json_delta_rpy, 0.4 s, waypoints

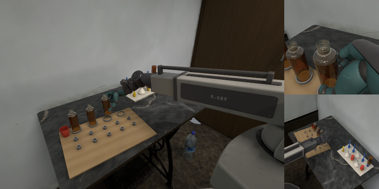R 635 367 79, -25 57 -79, 92 40 0, 32, tips 15 23 122, 24 69 123, 6 70 123, -8 28 66, -17 30 58. Base. Camera -5 488 499, 78 -40 -48, -45 -89 1

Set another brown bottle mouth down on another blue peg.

{"arm": {"position": {"x": 17.6, "y": -11.6, "z": 1.2}, "rotation": {"roll": -16.0, "pitch": -7.0, "yaw": 1.0}, "grip": 0.18, "thumb": {"thumb_x": 1.1, "thumb_y": 12.1, "thumb_z": -3.1}, "index": {"index_x": -0.8, "index_y": -4.7, "index_z": -0.9}, "middle": {"middle_x": -0.1, "middle_y": -6.1, "middle_z": -2.1}, "ring": {"ring_x": 0.0, "ring_y": 0.9, "ring_z": -3.1}, "little": {"little_x": 0.1, "little_y": 0.8, "little_z": -0.5}}, "base": {"forward": -0.1, "left": 0.0, "turn_left": 0.0}}
